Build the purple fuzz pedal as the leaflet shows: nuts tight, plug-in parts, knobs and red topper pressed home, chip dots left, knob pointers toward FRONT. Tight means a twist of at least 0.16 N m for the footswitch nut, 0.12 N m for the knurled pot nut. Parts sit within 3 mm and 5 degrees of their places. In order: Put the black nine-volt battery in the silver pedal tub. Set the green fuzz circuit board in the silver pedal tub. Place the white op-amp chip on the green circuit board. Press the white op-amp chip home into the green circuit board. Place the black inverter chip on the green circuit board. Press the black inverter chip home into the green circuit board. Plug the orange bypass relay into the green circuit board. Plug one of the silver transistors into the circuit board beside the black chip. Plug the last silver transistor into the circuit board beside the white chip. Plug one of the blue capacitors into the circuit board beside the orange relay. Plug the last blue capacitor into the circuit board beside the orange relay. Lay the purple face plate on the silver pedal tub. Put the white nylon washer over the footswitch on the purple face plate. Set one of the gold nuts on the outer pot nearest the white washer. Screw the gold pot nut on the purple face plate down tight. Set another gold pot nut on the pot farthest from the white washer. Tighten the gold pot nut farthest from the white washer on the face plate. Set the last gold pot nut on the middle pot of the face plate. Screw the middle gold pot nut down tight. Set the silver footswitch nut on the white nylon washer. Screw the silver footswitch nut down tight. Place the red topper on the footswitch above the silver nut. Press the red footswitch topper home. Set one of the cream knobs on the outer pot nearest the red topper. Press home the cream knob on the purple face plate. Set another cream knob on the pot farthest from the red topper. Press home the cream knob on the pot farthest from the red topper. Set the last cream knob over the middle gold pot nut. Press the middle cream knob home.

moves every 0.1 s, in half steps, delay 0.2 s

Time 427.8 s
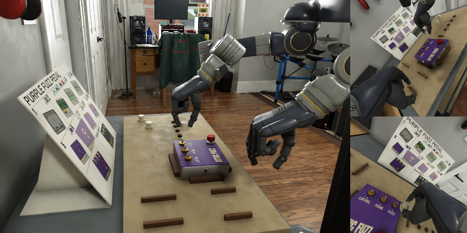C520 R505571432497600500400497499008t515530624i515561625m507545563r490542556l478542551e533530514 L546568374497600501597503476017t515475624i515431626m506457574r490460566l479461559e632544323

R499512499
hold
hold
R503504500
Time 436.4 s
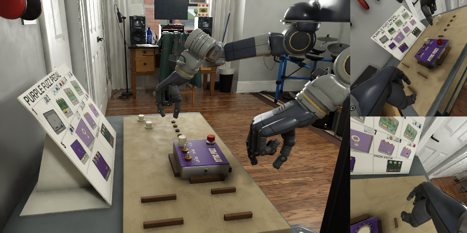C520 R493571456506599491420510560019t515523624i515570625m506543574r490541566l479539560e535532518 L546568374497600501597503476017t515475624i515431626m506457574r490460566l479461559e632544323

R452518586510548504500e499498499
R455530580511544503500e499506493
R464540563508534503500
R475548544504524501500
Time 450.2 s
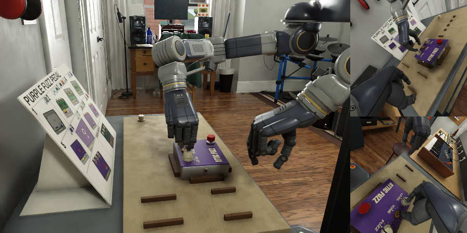C520 R507576411501598520528519406013t515526625i516563624m506543574r490540566l479539559e530526492 L547568374497600501597503476017t515475624i515431626m506457574r490460566l479461559e632544323

Ri498512503
R497528514i498514503
R497518514i497516504e500496503
R498506513i497517504
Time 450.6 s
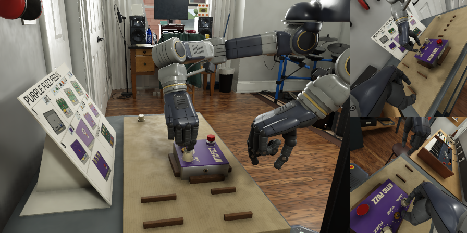C520 R507576410501598519528518406011t515526625i516561623m506543574r490540566l479539559e530527492 L547568374497600501597503476017t515475624i515431626m506457574r490460566l479461559e632544323

R498496510i497517503
R500488506i497515502
R501484501
R503484500t500499500i499504500
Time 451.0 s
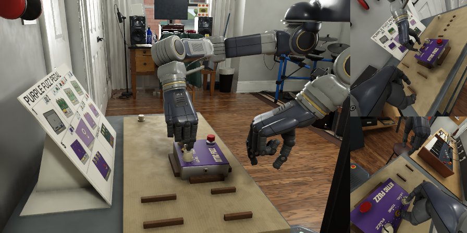C520 R507575412501598521528520406015t515526625i515568626m506543574r490540566l479539559e530525493 L546568374497600501597503475017t515475624i515431626m506457574r490460566l479461559e632544323

Ri501492499
R503496503i502489499
Ri501491499
hold
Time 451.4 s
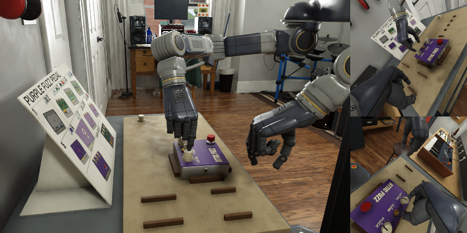C520 R506572412501598522528521406020t515525625i514577627m506543574r490540566l479539559e530524492 L546568374497600501597503476017t515475624i515431626m506457574r490460566l479461559e632544323

R500498506500502500500t500498499i500501499
R491492525497508500500t500498500
R481488549496514501500
R468492579493520501500e505502576
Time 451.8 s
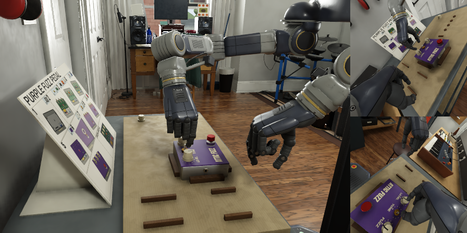C520 R506572412501598522528521406017t515525624i515569626m506543574r490540566l479539559e530524493 L546568374497600501597503476017t515475624i515431626m506457574r490460566l479461559e632544323

R459496601493524501500e512506592
R456498610493528501500e520512595
R456498610492530500500e526514589
R455498608491528503500e529510581
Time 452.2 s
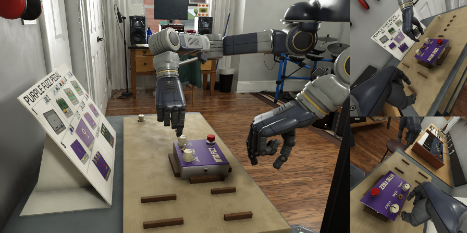C520 R499571427503598517514517402019t515523625i515571625m506543574r490540566l479539559e531524509 L546568374497600501597503475017t515475624i515431626m506457574r490460566l479461559e632544323

R455498608493528504500
R456498607494528503500
R455500608494528503500e535512556
R455500608493528504500e535506553
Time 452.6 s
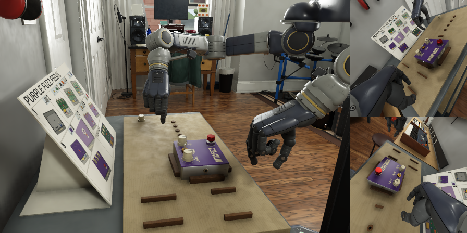C520 R489571451504599510491511401019t515523625i515571625m506543574r490540566l479539559e538527528 L546568374497600501597503476017t515475624i515431626m506457574r490460566l479461559e632544323

R456498607493528504500e533506546
R458500608493528504500e532510539
R456504607494530506500e528510531
R458514606496528507500e525512526
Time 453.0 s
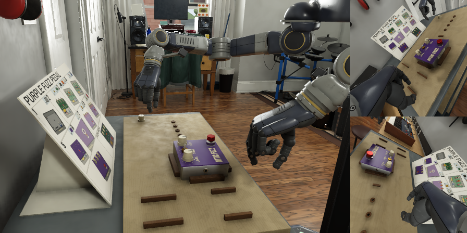C520 R479571474504600504470505405019t515523625i515571625m506543574r490540566l479539559e545529540 L546568374497600501597503476017t515475624i515431626m506457574r490460566l479461559e632544323

R461526600496526504500e520514517
R468540579496522504500e514520509
R478550555499516504500
R488546531500508503500
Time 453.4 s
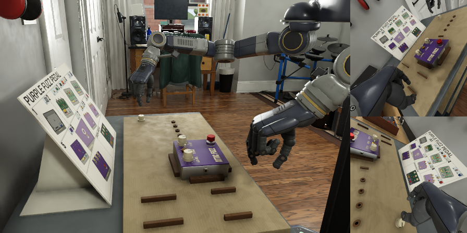C520 R469574497500600499450499413019t515523625i515571625m506543574r490540566l479539559e551532546 L546568374497600500597503476017t515475624i515431626m506457574r490460566l479461559e632544323

R497534511
R501518501
hold
hold
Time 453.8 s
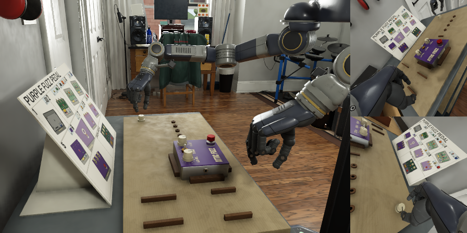C520 R465584505499600497444497417019t515523625i515571625m506543574r490540566l479539559e553537546 L546568374497600500597503476017t515475624i515431626m506457574r490460566l479461559e632544323

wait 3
R503498497
hold
R501498499
R501498499500502500500
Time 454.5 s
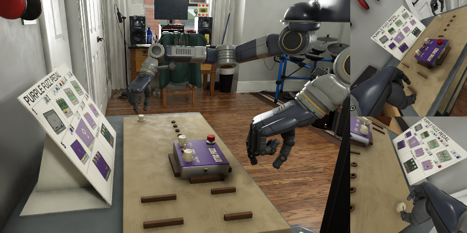C520 R465584505498600498444497417019t515523625i515571625m506543574r490540566l479539559e553538546 L546568374497600500597503476017t515475624i515431626m506457574r490460566l479461559e632544323

hold
hold
R503504500
R501510499
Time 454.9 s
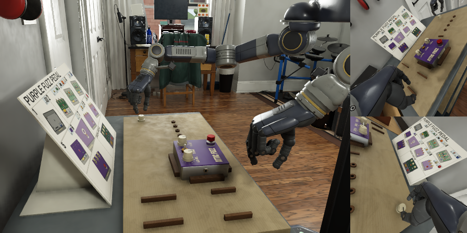C520 R465584505499600498443497418019t515523625i515571625m506543574r490540566l479539559e553538546 L546568374497600500597503476017t515475624i515431626m506457574r490460566l479461559e632544323

R501516499
R501520499
R503520500
R503516500
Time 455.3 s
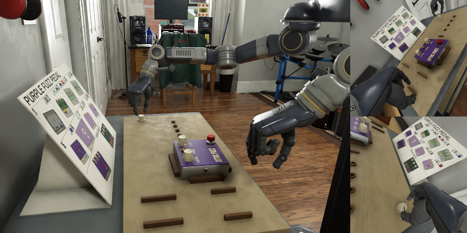C520 R465587505498600498443497418019t515523625i515571625m506543574r490540566l479539559e553539545 L546568374497600500597503476017t515475624i515431626m506457574r490460566l479461559e632544323

R503510500
R501506499
hold
hold
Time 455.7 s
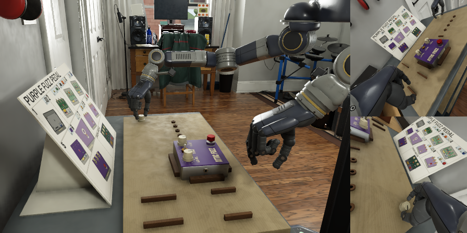C520 R465590505499600498443497418019t515523625i515571625m506543574r490540566l479539559e553541545 L546568374497600500597503476017t515475624i515431626m506457574r490460566l479461559e632544323

R501498501
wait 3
Rt500506500i500496500
hold
Rt500506500i500496500
Rt500505500i500496500
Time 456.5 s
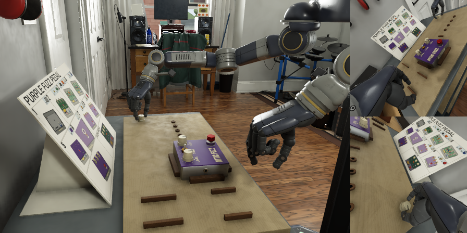C520 R465591505498600498443497418018t515524625i515570625m506543574r490540566l479539559e553541544 L546568374497600500597503476017t515475624i515431626m506457574r490460566l479461559e632544323

Rt500505500i500496500
Rt500505500i500496500
Rt500502499i500498499
Rt500506498i500493498m500501499r500500499l500500499
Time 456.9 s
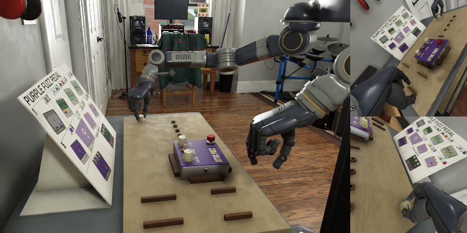C520 R465591505498600498443497418009t515531625i515566626m506543574r490540566l479539559e553541544 L546568374497600500597503476017t515475624i515431626m506457574r490460566l479461559e632544323

Rt500511496i501489497m501500497r500500497l500500497
Rt501513496i502488497
Ri502488497m500500497r500500497l501501497
Rm500500497r500500497
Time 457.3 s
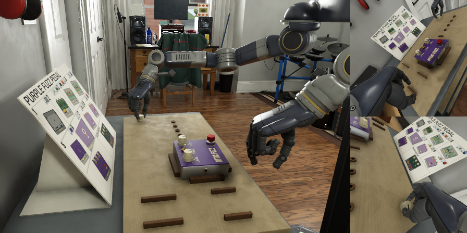C520 R465591505498600498443497418007t515533624i515565625m506543573r490540565l479539558e553541544 L546568374497600500597503476017t515475624i515431626m506457574r490460566l479461559e632544323

R503496500m500500497l501501498
R503492500m500500497r500500497l500500498
R503484500
R503478500m500500497r500501497l500500498e496484504
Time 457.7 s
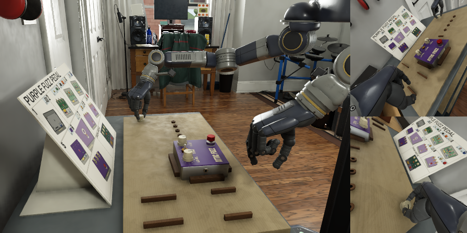C520 R465591505499600498443497418006t515533624i516565625m507543569r490540561l479541555e553541544 L546568374497600500597503476017t515475624i515431626m506457574r490460566l479461559e632544323

R503476500500498500500
R501476499m500500497r500501498l500501498
R501482499
hold
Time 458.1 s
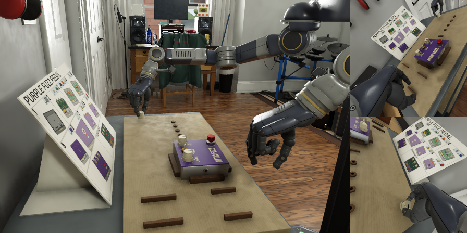C520 R465587505498600498444497417006t515533624i515565625m507543566r490541558l479541552e553538545 L546568374497600500597503476017t515475624i515431626m506457574r490460566l479461559e632544323

R501496501m500501499r499501499
R501498501
hold
R504486496500502500500m500501499r500502499
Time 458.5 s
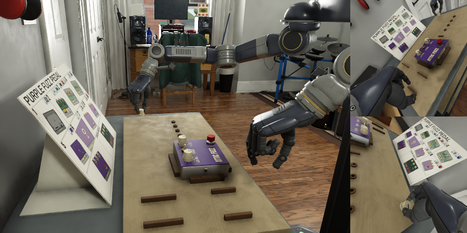C520 R465585505499600498444497417006t515533624i515565625m507544564r490541556l478541551e553537546 L546568374497600500597503476017t515475624i515431626m506457574r490460566l479461559e632544323

R507462490500504500500
R516444470501514501500
R529440441500526500500e515472524
R542450417500536500500e514468523
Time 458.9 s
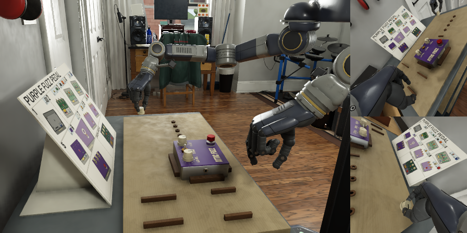C520 R465581504499600498443497418007t515533624i515565625m507545562r490543556l478542551e553536546 L546568374497600500597503476017t515475624i515431626m506457574r490460566l479461559e632544323

R546468404500542500500e504468513
R549484399499544501500
R551494397497546500500
R551496397497546500500
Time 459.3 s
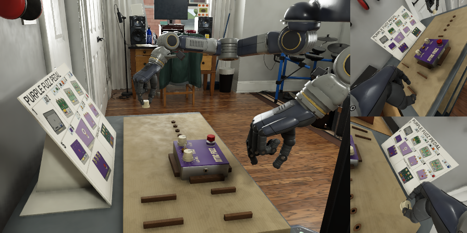C520 R473571487498600499424498435007t515533624i515565625m507545562r490543555l478541551e556530551 L546568374497600500597503475017t515475624i515431626m506457574r490460566l479461559e632544323

R549498399499546499500e447478448
R549498399500546500500e437480430
R548498397500546500500e432490407
R548500397499546499500e433496389
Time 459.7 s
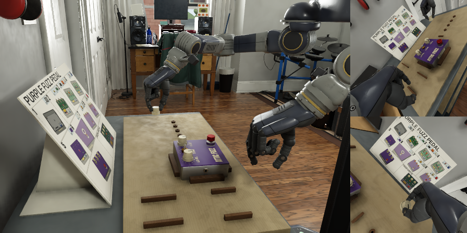C520 R484570465497600499407497464007t515533624i515565625m507545562r490543555l478541551e548525545 L546568374497600500597503476017t515475624i515431626m506457574r490460566l479461559e632544323

R549500399499546499500e441498376
R549498402499546501500e452500368
R549498402499546501500e465498358
R546500407500542500500e480502360
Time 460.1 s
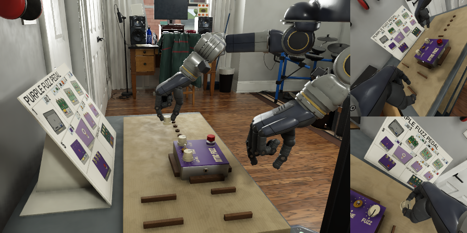C520 R495570443498600500400498497007t515533624i515565625m507545562r490543555l478541551e535523522 L546568374497600500597503476017t515475624i515431626m506457574r490460566l479461559e632544323

R541502418500536500500e494506374
R530508442500526500500e502506411
R517518472500514500500
R507520493
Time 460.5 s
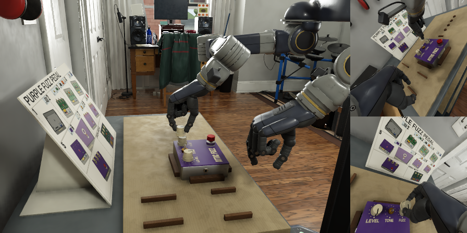C520 R505570422497600501404497529007t515533624i515565625m507545562r490543555l478541551e530524493 L546568374497600500597503476017t515475624i515431626m506457574r490460566l479461559e632544323

hold
hold
hold
hold
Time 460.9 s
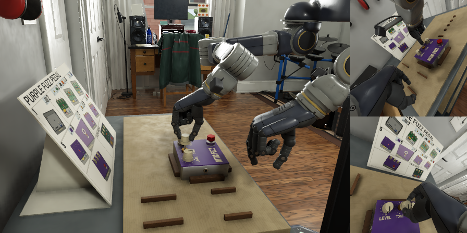C520 R507574418497600501406497535007t515533624i515565625m507545562r490543555l478541551e531525486 L546568374497600500597503476017t515475624i515431626m506457574r490460566l479461559e632544323

hold
R500500503
hold
R501500504
R501498504
hold
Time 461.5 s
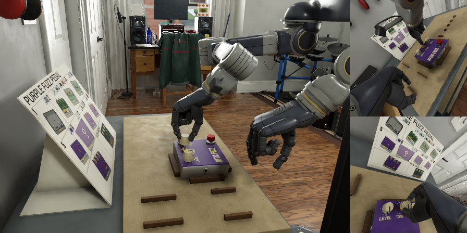C520 R507574418497600501406497535007t515533624i515565625m507545562r490543555l478541551e531526487 L546568374497600501597503476017t515475624i515431626m506457574r490460566l479461559e632544323

hold
R503504500500502500500
R503510500
R503516500500502500500
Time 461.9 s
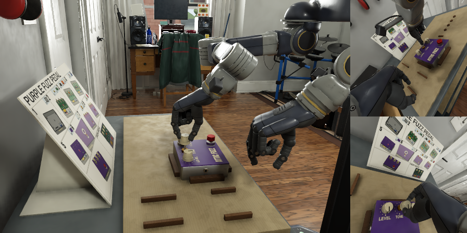C520 R507574418497600501406497535007t515533624i515565625m507545562r490543555l478541551e531526487 L546568374497600501597503476017t515475624i515431626m506457574r490460566l479461559e632544323

R501518501
R501516501
R501512501
R501508501
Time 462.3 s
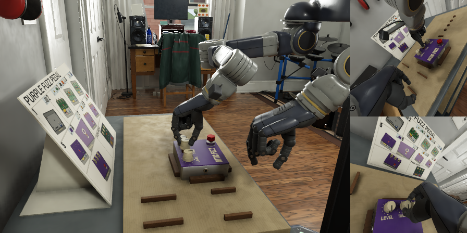C520 R507578418497600501407497536007t515533624i515565625m507545562r490543555l478541551e531527486 L546568374497600501597503476017t515475624i515431626m506457574r490460566l479461559e632544323

R501504501
R501502501
hold
hold
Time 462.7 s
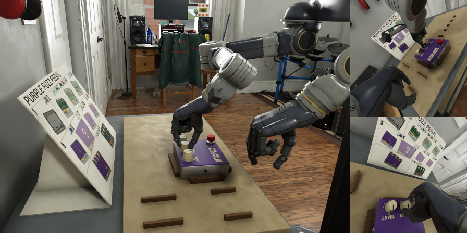C520 R507580418497600501407497536007t515533624i515565625m507545562r490543555l478541551e531529486 L546568374497600501597503476017t515475624i515431626m506457574r490460566l479461559e632544323

hold
Rt501506498i501494498
Rt501500500i500499500
Rt500499500i500502500
Rt500498500i500503500
Rt499497500i500504500
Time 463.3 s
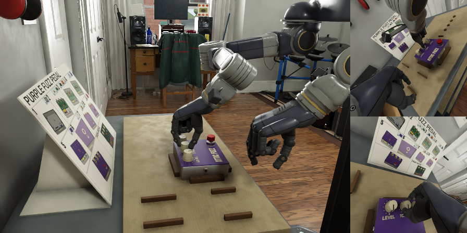C520 R507580418497600501407497536008t516532624i515565625m507545562r490543555l478541551e531529486 L546568374497600501597503476017t515475624i515431626m506457574r490460566l479461559e632544323

hold
Rt500496500i499500500m500499504r500498504l500500502
Rt500496500i500499500m500498507l500499503
R501498504m500499508r500498507l501498506
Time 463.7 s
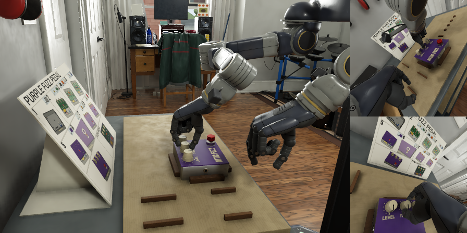C520 R507580418497600501407497536013t515529624i515569625m507545562r490543555l478541551e531529486 L546568374497600501597503476017t515475624i515431626m506457574r490460566l479461559e632544323

Rm500500506r500500504
R501494501m500500505r500500504l500500503
R501488501m500500502l500500502
R501484501m499500502r500500502
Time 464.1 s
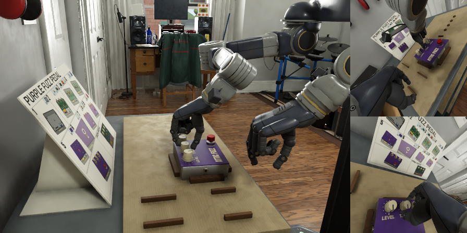C520 R507580418497600501407497536016t515526624i515569625m507544571r490541562l479539557e531529486 L546568374497600501597503476017t515475624i515431626m506457574r490460566l479461559e632544323

R503480503
R504480501496500496500m500500501r500499501l501500501e497486506
R507482501492500489500r500499501
R510484502487500484500
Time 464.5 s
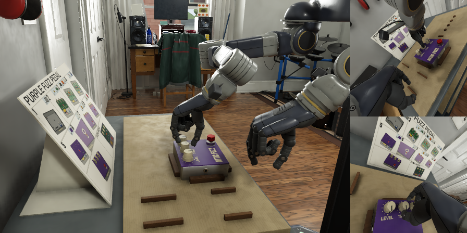C520 R507577418497600501407497536016t515526624i515569625m506543574r490541565l478539559e531528486 L546568374497600501597503476017t515475624i515431626m506457574r490460566l479461559e632544323

R511484500486498483500
R511484497486498483500
R511486497487500484500
R508492500490500487500
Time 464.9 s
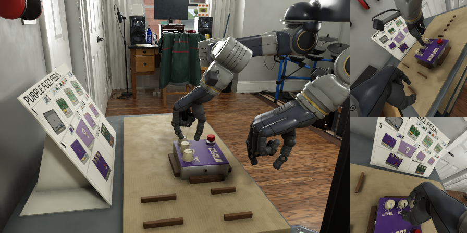C520 R509573418508599493407510535016t515526624i515569625m506543574r490540566l479539559e531527490 L546568374497600501597503476017t515475624i515431626m506457574r490460566l479461559e632544323

R504496501
hold
hold
R503504503
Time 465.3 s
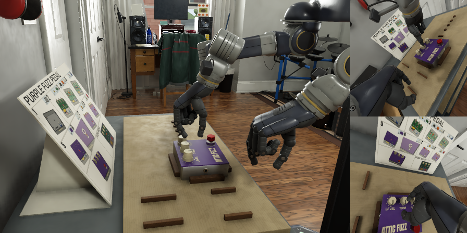C520 R511571417517598487408521534016t515526624i515569625m506543574r490540566l479539559e531528492 L546568374497600501597503476017t515475624i515431626m506457574r490460566l479461559e632544323

R503510503
R501512501
R501512501
R501508501
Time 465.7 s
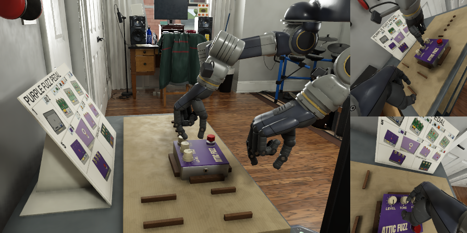C520 R511573417517598487408520534016t515526624i515569625m506543574r490540566l479539559e531529492 L546568374497600501597503476017t515475624i515431626m506457574r490460566l479461559e632544323

R501506501
R501504501
R503506503
R503508503
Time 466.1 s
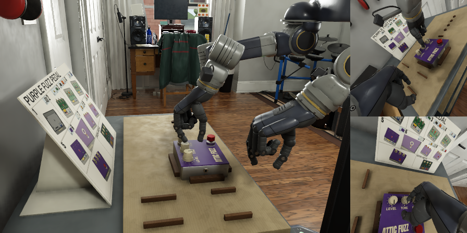C520 R511575417517598487408520534016t515526624i515569625m506543574r490540566l479539559e531530492 L546568374497600501597503476017t515475624i515431626m506457574r490460566l479461559e632544323

R503512503
R503516503499500499500
R504518501i499502501
R506522500
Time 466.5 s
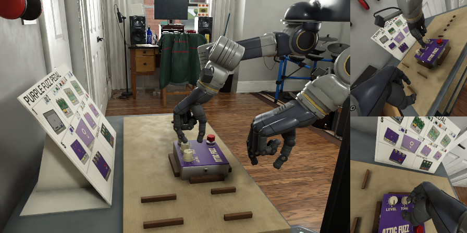C520 R510575417516598486408519534014t515526624i516566625m506543574r490540566l479539559e531531492 L546568374497600500597503475017t515475624i515431626m506457574r490460566l479461559e632544323

R506526500i499504501
R508530500i499506502
R510534499i498508502e501510501
Ri498510503
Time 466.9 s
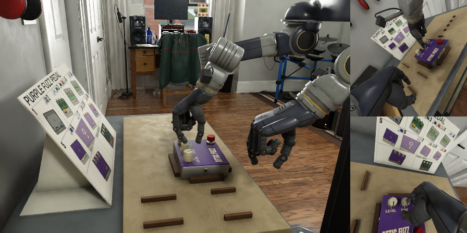C520 R509576417514598485408518534013t515526624i516563623m507543574r490540566l479539559e531531493 L546568374497600500597503475017t515475624i515431626m506457574r490460566l479461559e632544323

R513528499501498493500i498512503
R513518499i498514504
R513506499i498515504
R510496499i498514503
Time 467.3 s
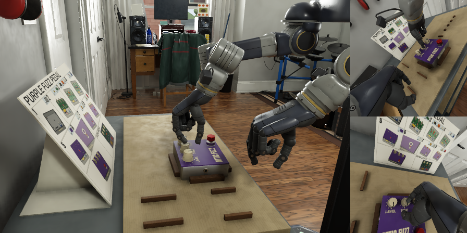C520 R509576417514598485408518534013t515526624i516563623m507543574r490540566l479539559e531531493 L546568374497600500597503475017t515475624i515431626m506457574r490460566l479461559e632544323

R506488503i498513502
R501484504
R503484503i500502500
Ri501493499
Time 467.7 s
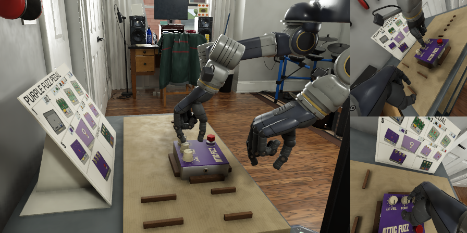C520 R511574417516598486408520534020t515526624i514577627m507543574r490540566l479539559e531530492 L546568374497600501597503476017t515475624i515431626m506457574r490460566l479461559e632544323

R503494500i501491498
R501498501
hold
hold
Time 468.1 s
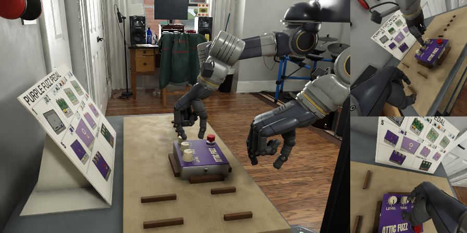C520 R511572416517598486408521534017t515525624i515570626m507543574r490540566l479539559e531529492 L546568374497600501597503476017t515475624i515431626m506457574r490460566l479461559e632544323

Ri500499500
R504488510500496500500t500491500i500508500
R507468524501490501500t500489500i500510500
R512464552503478506500e498478558
R523476587504464507500
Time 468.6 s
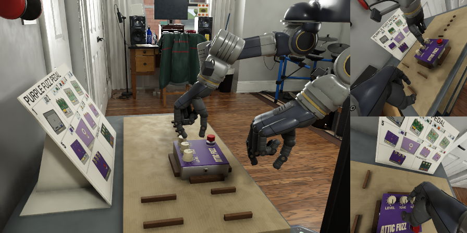C520 R511571418517598487407520532023t515521624i515573625m507543574r490540566l479539559e531529493 L546568374497600501597503476017t515475624i515431626m506457574r490460566l479461559e632544323

R528488609504454510500
R530494614504452510500e537506638
R530498614506452511500e555508642
R531500612504452513500e577510645
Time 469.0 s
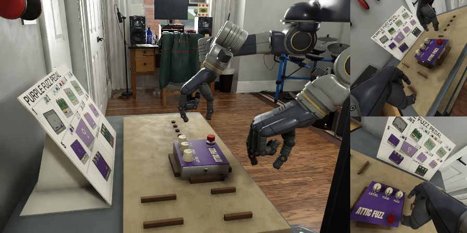C520 R515566437513599494401513505032t515515624i515579625m506543574r490540566l479539559e532527513 L546568374497600501597503475017t515475624i515431626m506457574r490460566l479461559e632544323

R531500612500452511500e606516643
R531500615500452511500e637522640
R528498609500454511500
R524498594500460508500
